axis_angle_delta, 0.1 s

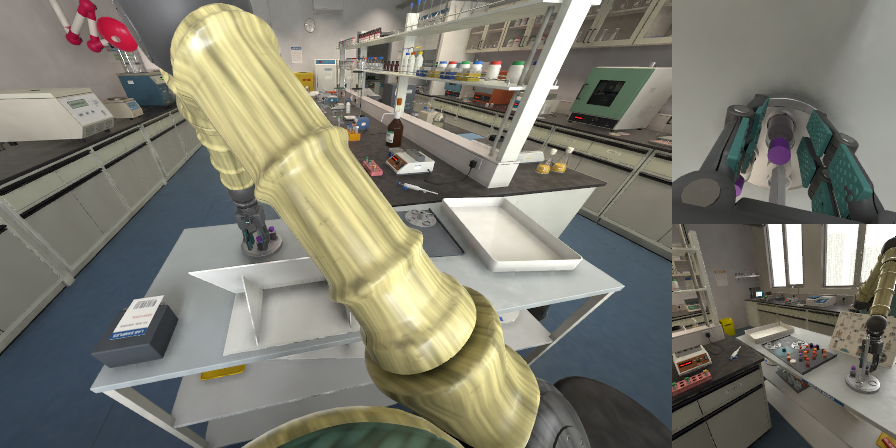R 789 -202 73, 7 -4 -100, 56 83 1, 41. Base. Head -37 36. Camera 121 -53 607, 65 -49 -59, -60 -80 0

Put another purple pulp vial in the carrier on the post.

position: -0.5 -0.7 4.1; rotation: 0.57 0.76 0.31 1.6
base: 0.0 0.0 0.0
